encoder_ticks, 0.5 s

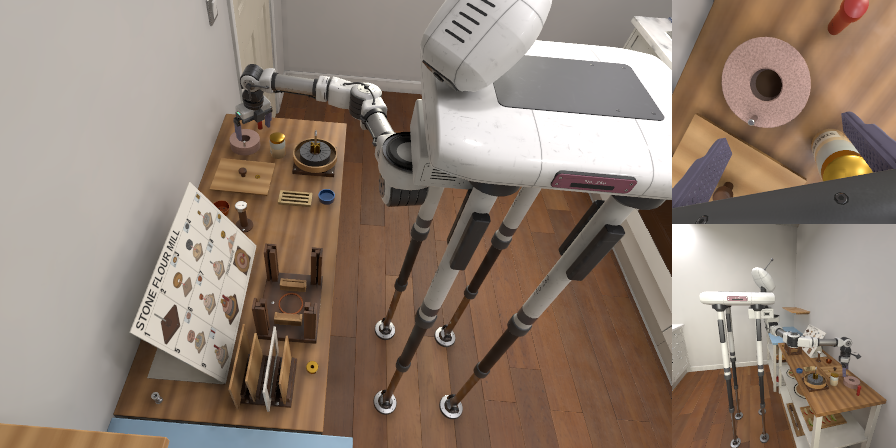R joints 79 88 -90 72 -97 83 38, 719 -450 99, 10 -10 -99, -70 -71 0, 110. Torso joints 662. Base. Camera 387 745 1073, 1 -63 -77, -100 -8 5
2946,3044,1024,2863,940,2989,2475,110,662,0,0,2048

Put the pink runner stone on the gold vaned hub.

2909,3027,1012,2812,922,2956,2447,110,662,0,0,2048
